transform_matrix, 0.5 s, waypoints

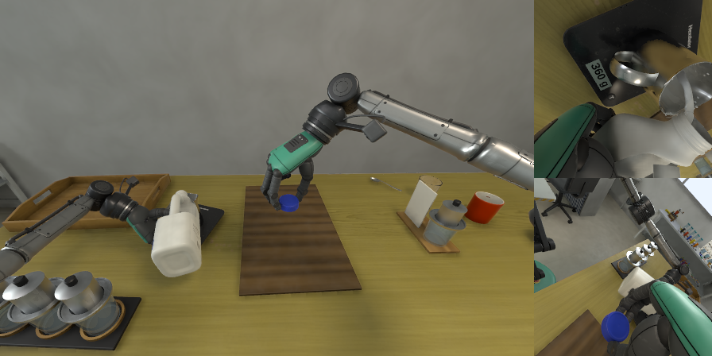R 498 -42 438, 3 0 -100, -34 94 -1, 32, tips 15 22 124, 23 71 126, 6 67 126, -10 43 56, -22 42 51. L 590 239 275, 0 -100 -3, 2 -3 100, 61, tips 8 -6 124, 21 -82 126, 5 -84 126, -12 -88 121, -27 -90 109. Base. Head 0 24. Camera 157 1 703, 85 0 -53, 0 -100 0
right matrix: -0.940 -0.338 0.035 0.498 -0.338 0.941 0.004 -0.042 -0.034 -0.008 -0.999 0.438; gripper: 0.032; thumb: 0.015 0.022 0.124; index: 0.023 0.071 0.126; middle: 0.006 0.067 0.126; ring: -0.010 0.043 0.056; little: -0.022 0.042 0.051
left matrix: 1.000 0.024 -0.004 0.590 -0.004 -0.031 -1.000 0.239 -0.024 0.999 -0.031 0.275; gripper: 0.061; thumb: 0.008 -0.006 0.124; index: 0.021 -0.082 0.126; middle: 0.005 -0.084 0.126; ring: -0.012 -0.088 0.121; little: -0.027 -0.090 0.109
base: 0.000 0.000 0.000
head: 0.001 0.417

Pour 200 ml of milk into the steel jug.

right matrix: -0.942 -0.336 0.020 0.498 -0.336 0.942 0.006 -0.042 -0.021 -0.001 -1.000 0.439; gripper: 0.016; thumb: 0.016 0.049 0.116; index: 0.023 0.054 0.121; middle: 0.006 0.058 0.122; ring: -0.011 0.043 0.055
left matrix: 0.999 0.043 -0.005 0.588 -0.003 -0.027 -1.000 0.239 -0.043 0.999 -0.027 0.279; gripper: 0.046; thumb: 0.017 -0.049 0.115; index: 0.020 -0.055 0.120; middle: 0.005 -0.065 0.122; ring: -0.012 -0.083 0.122; little: -0.028 -0.085 0.110
head: -0.005 0.417
